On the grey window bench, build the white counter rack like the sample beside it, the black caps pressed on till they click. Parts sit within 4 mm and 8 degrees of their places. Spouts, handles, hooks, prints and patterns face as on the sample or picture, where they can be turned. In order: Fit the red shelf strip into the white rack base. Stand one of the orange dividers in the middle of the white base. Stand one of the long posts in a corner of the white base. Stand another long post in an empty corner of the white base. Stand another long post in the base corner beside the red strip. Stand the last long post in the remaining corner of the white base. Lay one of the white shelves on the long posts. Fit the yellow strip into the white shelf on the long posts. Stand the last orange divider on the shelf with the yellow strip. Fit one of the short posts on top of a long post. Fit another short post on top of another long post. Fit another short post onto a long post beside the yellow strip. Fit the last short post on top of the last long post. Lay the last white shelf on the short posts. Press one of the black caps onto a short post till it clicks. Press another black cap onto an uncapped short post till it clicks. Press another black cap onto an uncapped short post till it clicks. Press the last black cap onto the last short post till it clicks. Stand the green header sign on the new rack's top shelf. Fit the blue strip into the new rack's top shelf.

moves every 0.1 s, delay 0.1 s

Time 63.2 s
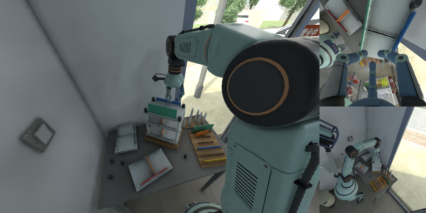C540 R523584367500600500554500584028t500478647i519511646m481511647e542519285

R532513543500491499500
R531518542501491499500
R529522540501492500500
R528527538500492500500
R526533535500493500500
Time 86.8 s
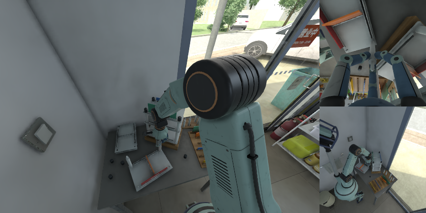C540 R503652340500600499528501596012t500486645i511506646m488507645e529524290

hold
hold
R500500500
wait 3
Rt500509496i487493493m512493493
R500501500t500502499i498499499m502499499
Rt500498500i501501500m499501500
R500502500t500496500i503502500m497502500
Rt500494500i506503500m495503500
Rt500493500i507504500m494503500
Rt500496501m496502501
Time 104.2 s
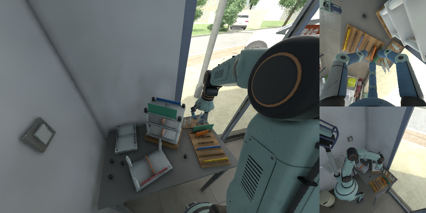C540 R565614359500600498491502600029t500478646i519511646m480511646e552517282

R528510546501493499500
R526511546501493500500
R525513546501494500500
R524516546501495499500
R523521546501497499500
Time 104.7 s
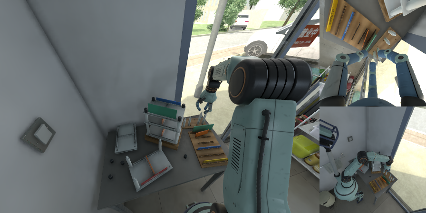C540 R579620384500600499479501598029t500478646i519511646m480511646e560532304

R521525544501498500500
R517530537
R513534529501499499500
R507529517
R503521507
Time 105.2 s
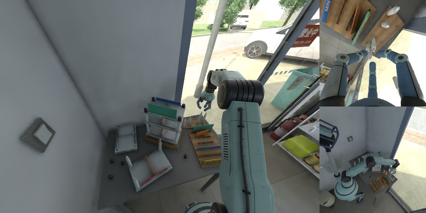C540 R587635401500600498476502597029t500478646i519511646m480511646e566551321

R501511502
R500504501
hold
hold
R500504499
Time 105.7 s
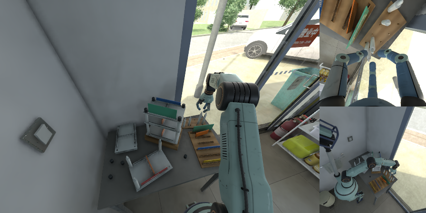C540 R587638402501600499476501597029t500478646i519511646m480511646e566553322

R500509499
R500517500
R500523500
R500525500500501501500
R500524500
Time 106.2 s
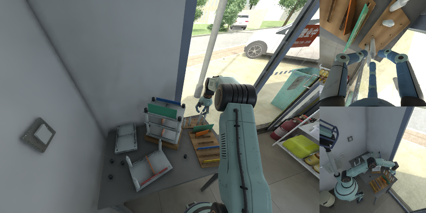C540 R587647402500600499477501597029t500478646i519511646m480511646e567556323

R500519500500500500500
R500511500
R500505500
R500502500
hold
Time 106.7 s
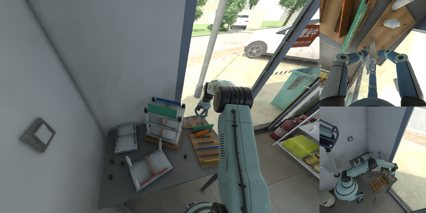C540 R587653402500600499477501597029t500478646i519511646m480511646e567558325

hold
Rt500505500i496498500m503498500
hold
Ri496498500
Rt500505500i496498500m503498500
Ri496498500m503499500
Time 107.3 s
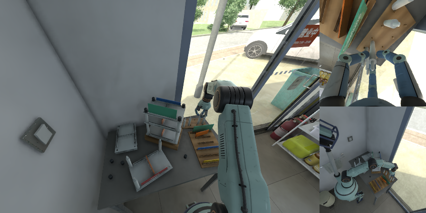C540 R587653402500600499477501597020t500483646i515509647m483509646e567558325

Rt500504500i496498500m503499500
Rt500505500i496497500m504498500
Rt500501500i498499499m501500500
Rt500504497i493496496m506497497
Rt500508495i488493493m511494494
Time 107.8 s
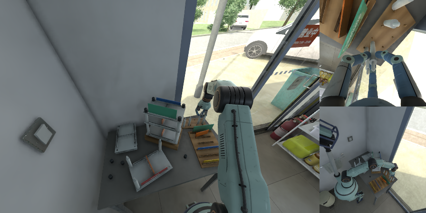C540 R587653402500600499477501597015t500486647i513508647m485509647e567558325

R500499500t500511494i486492491m513492492
R500494500t500510495i487493492
R500487500
R500480500i488493493
R500474498t500508497i490494495m510495495
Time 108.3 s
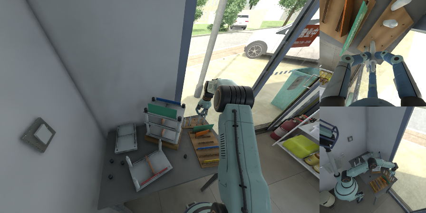C540 R587648402500600499477501597013t500487646i512507646m486508646e567556324

R498468492t500506497i492495496m508496496
R496465484
R491467472
R486474463t500507497i490495495m508495496
R481482456m509494495
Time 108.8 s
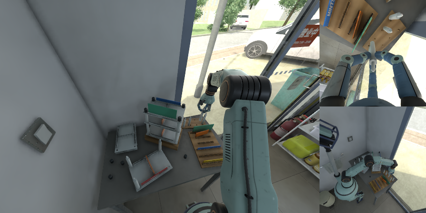C540 R583631390500600500477500597013t500487646i512507646m486508646e563539312

R478490454t500509496i488494494m511494495
R475495453t500510495i487493493m512493494
R473498453
R472500454m512493493
R471502455
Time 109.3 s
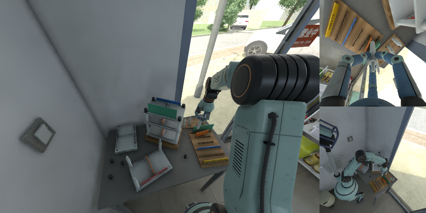C540 R570629365500600500477500597013t500487646i512507646m486508646e555522292

R470503457
R468503458
R466504458
R465505459
R464506461
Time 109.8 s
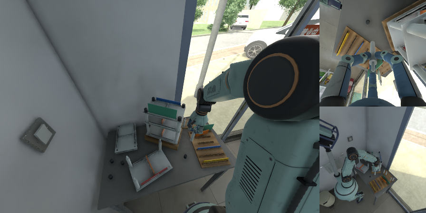C540 R552631342500600500477500597013t500487646i512507646m486508646e548514275

R463506462
R462507463
R461508464
R460510466
R460512469
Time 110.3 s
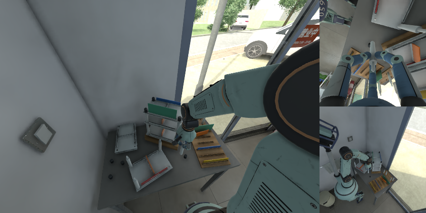C540 R531636322501600500477500597013t500487646i512507646m486508646e545511264

R464516475
R470519481
R481518490
R492515497
R498508500t500507496i489494494m510494495
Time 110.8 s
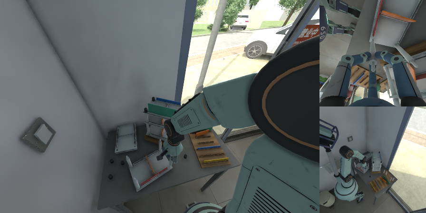C540 R518645313501600500477501597013t500487646i512507646m486508646e541512268

Rt500506497i491496495m508495496
R500500500
hold
Rt500508497i490494495m510494495
R500503500501500501500t500510495i487493492m513492492
